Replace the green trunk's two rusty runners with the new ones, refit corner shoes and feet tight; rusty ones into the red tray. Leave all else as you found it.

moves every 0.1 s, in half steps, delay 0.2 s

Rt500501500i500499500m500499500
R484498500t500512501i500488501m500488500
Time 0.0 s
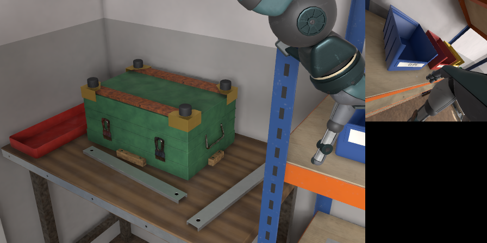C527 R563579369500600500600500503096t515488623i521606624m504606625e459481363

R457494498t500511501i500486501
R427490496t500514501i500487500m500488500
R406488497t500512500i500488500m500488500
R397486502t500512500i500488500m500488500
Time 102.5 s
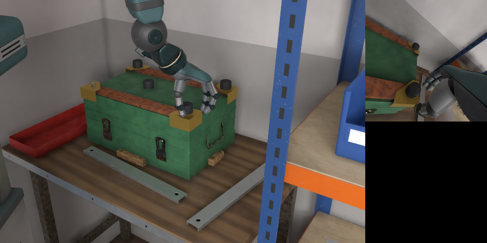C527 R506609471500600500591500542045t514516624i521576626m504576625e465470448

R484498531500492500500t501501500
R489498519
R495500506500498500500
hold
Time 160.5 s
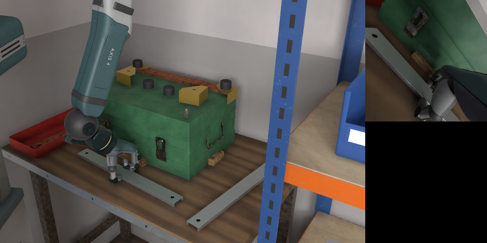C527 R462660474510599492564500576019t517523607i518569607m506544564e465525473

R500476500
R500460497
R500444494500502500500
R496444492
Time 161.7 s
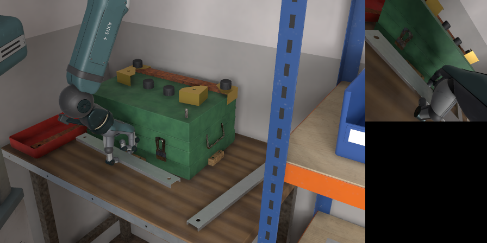C527 R461644472509599492565500576019t517523607i517569608m506545563e465509473

R492398501
R492392501500498500500
R493400499499498502500
R494424500491498511500
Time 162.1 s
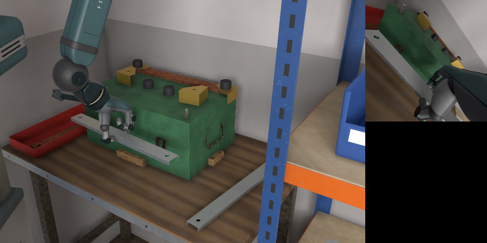C527 R460624472510599492564500577019t517523607i517569608m506545563e461488471

R497444503485498518500
R499444510483498520500
R505434519488498514500
R512434536497494503500
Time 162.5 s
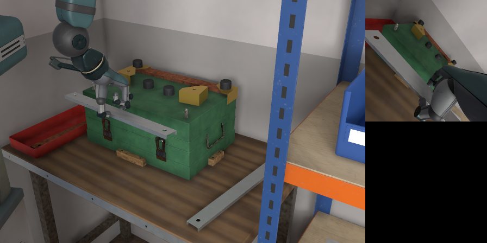C527 R459610473500599484562513577019t517523607i517569608m506545563e452467464

R517442551508492494500
R521460559516494484500
R522474561520494483500
R528482573515494489500
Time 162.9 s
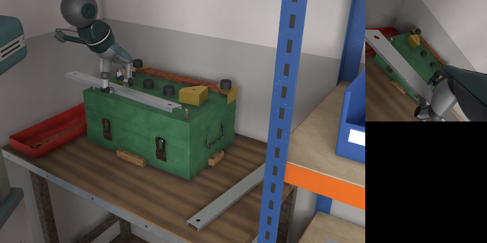C527 R462598482504599487559508580019t517523607i517569608m506545563e443455461

R533484585505492497500
R528498573502494501500
R518510550502496501500
R506512524
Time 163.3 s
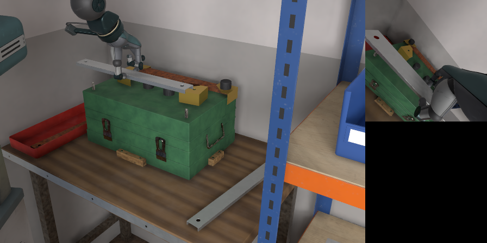C527 R468596498508599493556501583019t517523607i517569608m506545563e441456464

hold
Rt500510496
hold
hold
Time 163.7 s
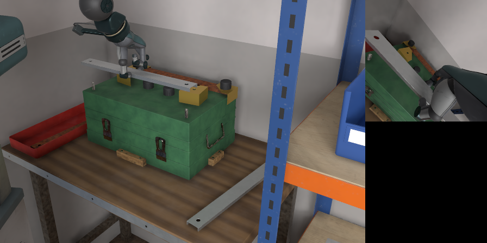C527 R469598501508599494555500583019t517523607i517569608m506545563e442458466

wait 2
R500510500
R500522500
R500528500
R500526500
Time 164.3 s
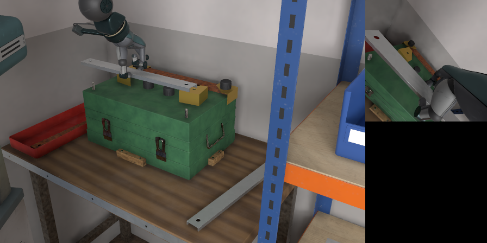C527 R469599501508599494555500583019t517523607i517569608m506545563e443460467

R501526498
R501526498
R500528500
R500526500
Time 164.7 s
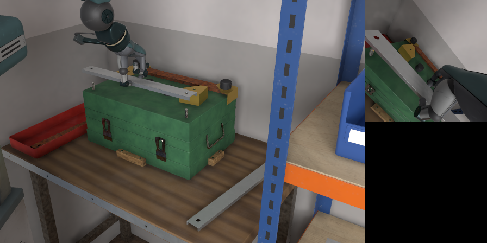C527 R469605501508599494555500583019t517523607i517569608m506545563e446465470

R500524500501498498500
R500522500
R500514500500500500500
hold
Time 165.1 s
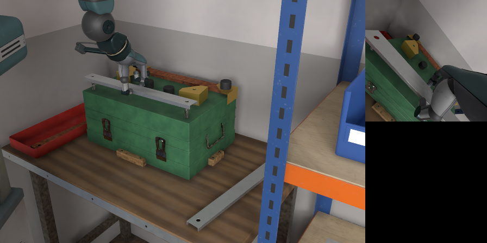C527 R469611501509599494555500584019t517523607i517569608m506545563e448471473

hold
R498498499
hold
hold
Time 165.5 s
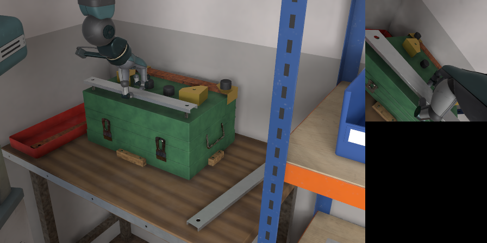C527 R469612501509599494555500584019t517523607i517569608m506545563e448471473

hold
R500504500
R500508500
R501510498
R501508498
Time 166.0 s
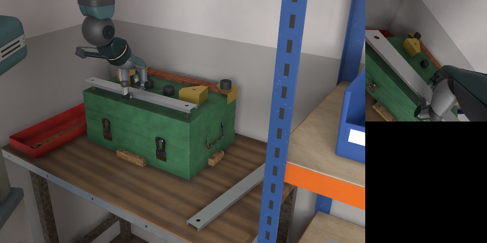C527 R469613501509599494555500584019t517523607i517569608m506545563e448472473

R500506500
Rt499510496
hold
hold
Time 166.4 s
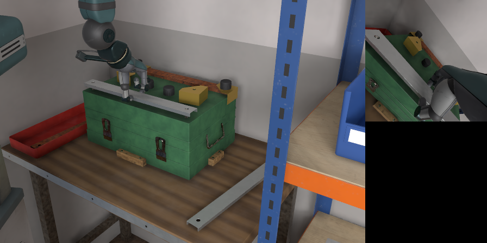C527 R469614500509599494555500584019t517523607i517569608m506545563e449474474

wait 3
R500504500
R500510500
R500510500
hold
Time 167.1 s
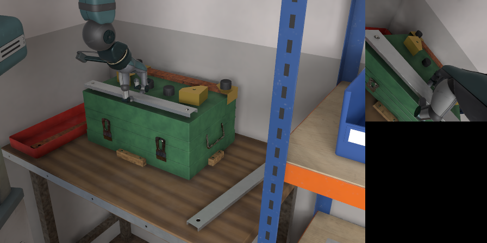C527 R469615501509599494555500584019t517523607i517569608m506545563e449475474

hold
hold
R500504500
R500512500t499508497i502492497
Rt500503499i501497499
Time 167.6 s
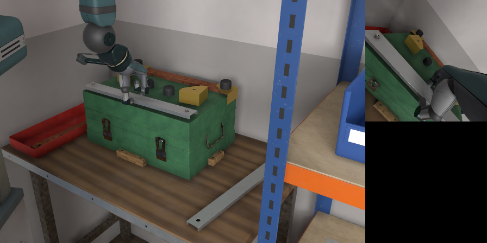C527 R469616500509599494555500584019t517523607i517569608m506545563e450476475

Rt500499500i500501500
Rt499496500i499503500
Rt497494501i499505500
Rt497491501i499509499m500499505
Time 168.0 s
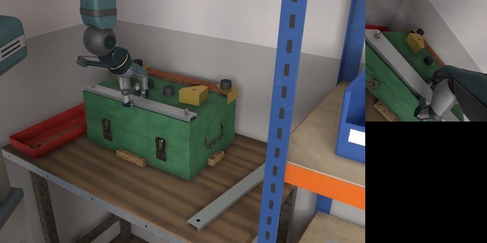C527 R470618500509599494555500583021t517522607i517570608m506545563e450477475

Rt499496500i499507499m500498507
Rt501499499m500498508
Rm500500506
Ri500500501m500501504
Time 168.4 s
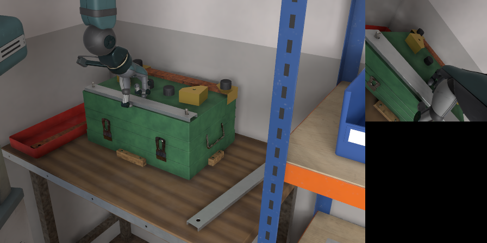C527 R469618500509599494555500584031t515514608i516579607m506543568e450477475

Ri500499500m500501503
Ri500499500
hold
hold
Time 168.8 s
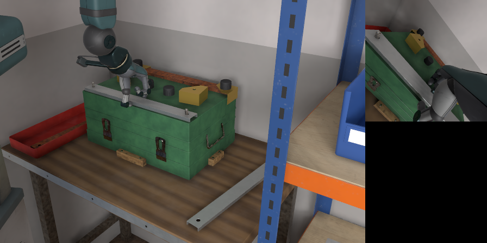C527 R469618500509599494555500584031t516515607i516578607m506543574e450477475

R500486500
R500470500
R500458500
R498458499
R500464500
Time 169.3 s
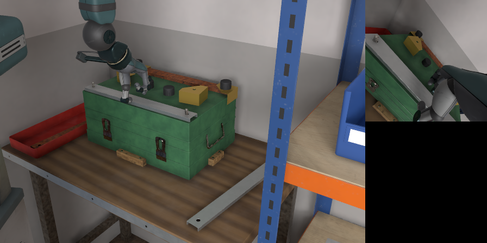C527 R469613500509599494555500584031t516515607i516578607m506543574e448472473

R500472500
R500484500
R500494500
hold
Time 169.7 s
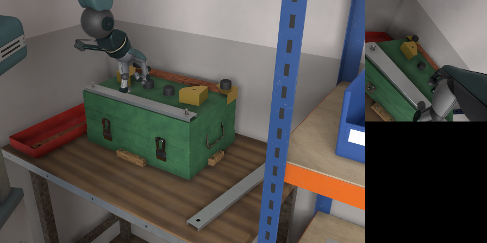C527 R469607500509599494555500584031t516515607i516578607m506543574e446466470

hold
hold
R500480500
R499464507
R492464528505500504500
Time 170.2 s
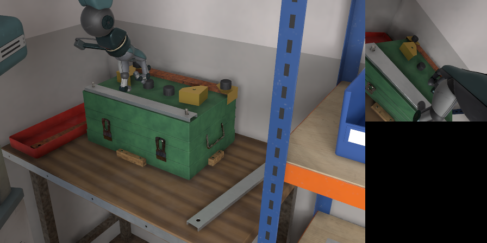C527 R469605501509599494555500584031t516515607i516578607m506543574e445465470

R488478555508502506500
R481492581512506510500
R478500594514508514500
R474502599514508514500
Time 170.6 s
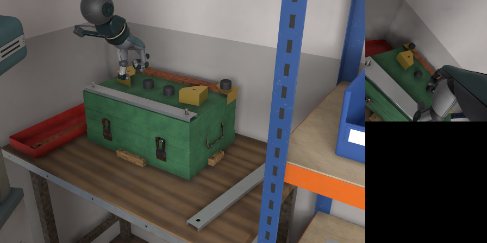C527 R467600511505600499557498582031t516515607i516578607m506544574e440462471

R474502599514508514500
R474504599514510514500
R477504596514510514500
R481504575511508512500
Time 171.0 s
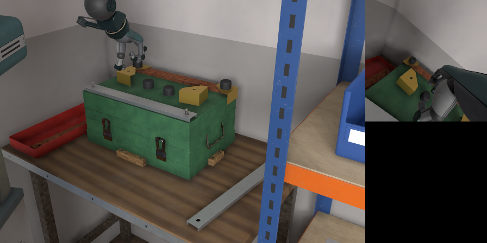C527 R462601531494599509562497578031t516515607i516578607m506544574e436466478

R485502552508506509500
R491500526
hold
hold
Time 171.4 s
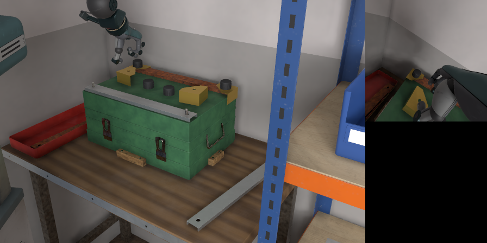C527 R459601543488598515566497575031t516515607i516578607m506544574e433470482

hold
Rt500500501i500501502
Rt501496508i499507510
Rt502487515i498517516
Rt498478514i499521513
Rt499478508i501515506
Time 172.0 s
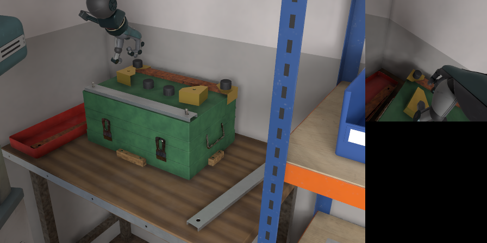C527 R459601543488598515566497575036t517513612i515584615m506544574e433470482

Ri501509501
Rt500494499
Rt499498499
hold
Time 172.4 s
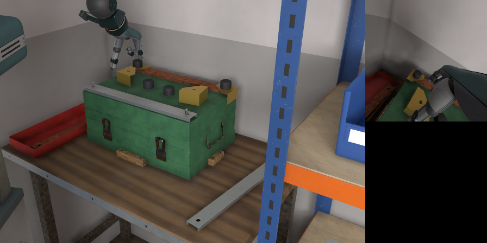C527 R459601543488598515566497575070t516489624i515605624m506544574e433470482

hold
Rt500499500
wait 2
R500506500t500504501i500497501
R500512500t500510502i500487501
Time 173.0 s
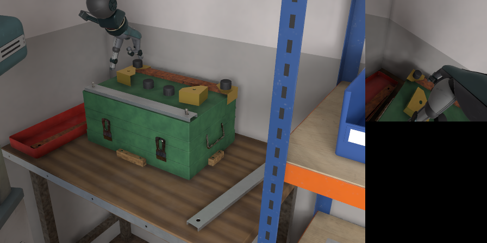C527 R459601543488598515566497575071t515487623i515604624m506544574e433470482

R501516498
R501516498t500507501i500497500
R501514498t500505500i500499500
R500514500i500499500
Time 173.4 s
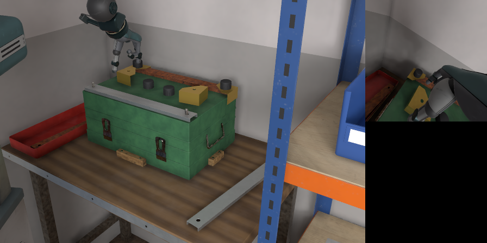C527 R459604543488598515566497575056t515497625i515592626m506544574e434472483

R500516500t499503500
R500516500
Rt500509500i500493500m500500498
Rt500503500i500498500m499500500
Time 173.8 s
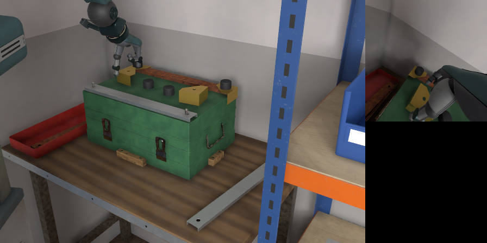C527 R459607543488598515566497575051t515501625i515591626m506544574e435475484

Rt501510500i501491500m500500498
Rt500497500i500504500m500500501
Rt500503500i500497500
Ri500498499
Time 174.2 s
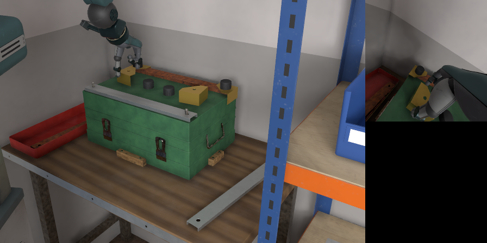C527 R459608543488598515566497575041t515508625i515585626m506544573e435475485

Ri500498499
Rt500503500i500496500
hold
Rt500503500
Rt500501500
Rt500505500i500495500m500500497
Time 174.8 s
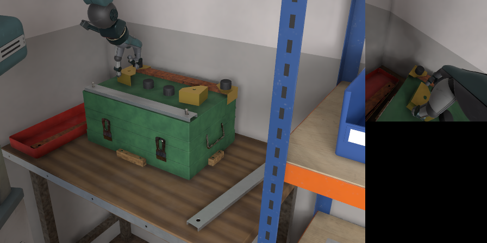C527 R459608543488598515566497575039t515509625i515582626m506544574e435475485

hold
Ri500494499m500500497
Rt501506499m500500497
Rm500500497
Rm500500497
R500498500
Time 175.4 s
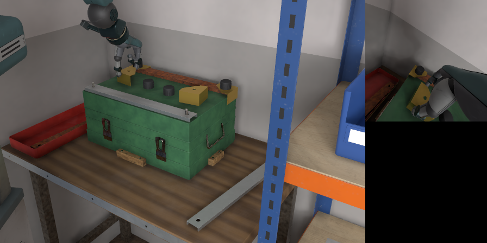C527 R459608543488598515566497575038t515510624i515581625m506544569e435475485

R500484500t500506500m500500497
R500470500
R497464497
R492464494
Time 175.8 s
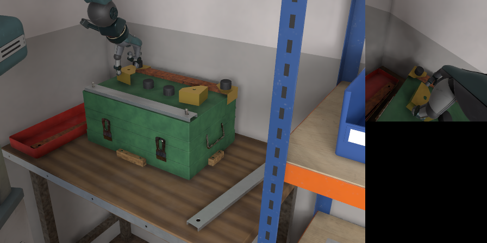C527 R459605543488598515566497575038t515510624i515581625m506544566e434473483

R478470486500498500500
R459478474500496500500
R435488459502492501500
R418496449502490501500
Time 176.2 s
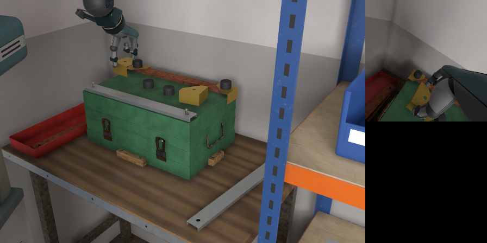C527 R454599540488598515564496576038t515510624i515581625m506544565e431466480

R411502444499488502500
R419506450499488502500
R442518464
R466530482502496501500
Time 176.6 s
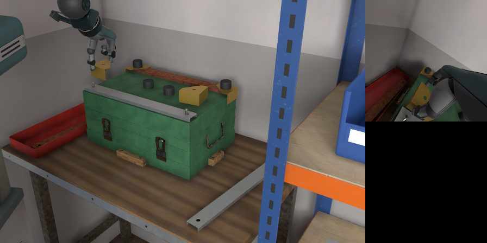C527 R438599529486598514558496581038t515510624i515581625m506544565e425462480

R487538494
R494536500
R499522502
hold
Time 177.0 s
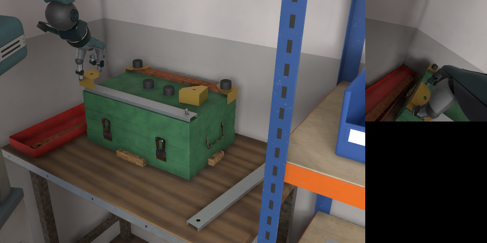C527 R433606527485598515557496582038t515510624i515581625m506544565e425468485

hold
hold
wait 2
Rt499506500i501494500m500501500
hold
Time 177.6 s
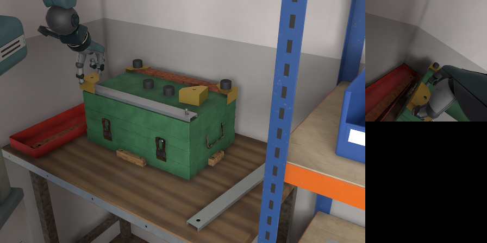C527 R433607527485598515557496582038t515510624i515581625m506544565e425469485

hold
R498506499498498499500
R500512500
R502512501
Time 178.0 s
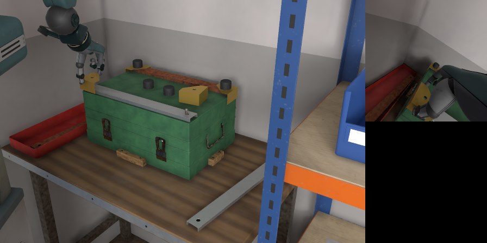C527 R433607527486598514556496582038t514510624i515581625m506545565e425469485

R503510500
R503506500
R502504501
R500504500
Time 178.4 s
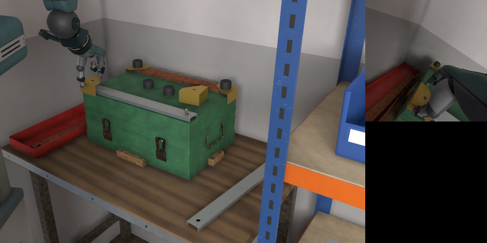C527 R434609527486598514556496583038t514509624i515581625m506545565e425471487

R500506500
R500506500
R500504500
hold
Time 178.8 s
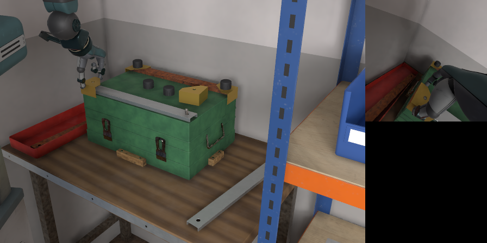C527 R434610527486598514556496583038t514509624i515581625m506545565e426472487

hold
Rt501506500i500495500
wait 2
R500506500
R498512499
R500514500
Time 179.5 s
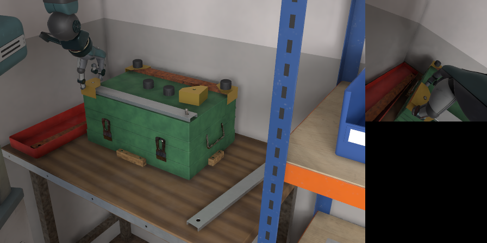C527 R434611527486598514556496583038t515510624i515581625m506545565e426473488

R500512500t500504500i500496500
Rt500501500i500499500
R500502500t500499500i500501500
Rt500497500i500503500
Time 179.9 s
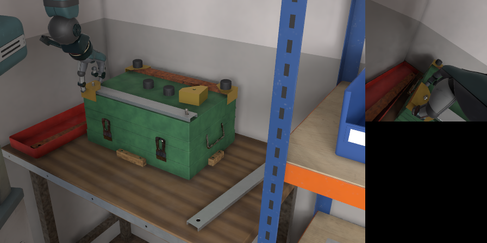C527 R434613527486598514556497583039t515510624i515581626m506545565e426475489

Rt500495500i500505500
Rt500492500i500509500m500499504
Rt500496500i500506500m500500506
Rm500500506
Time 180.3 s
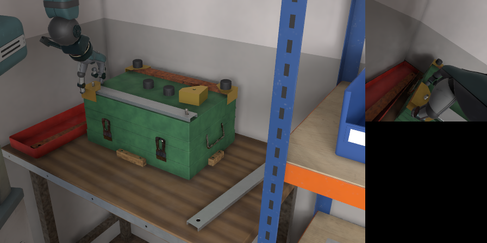C527 R434613527486598514556497583047t515504624i515587626m506544566e426476489

Rm500500505
hold
hold
R500480500m500500501
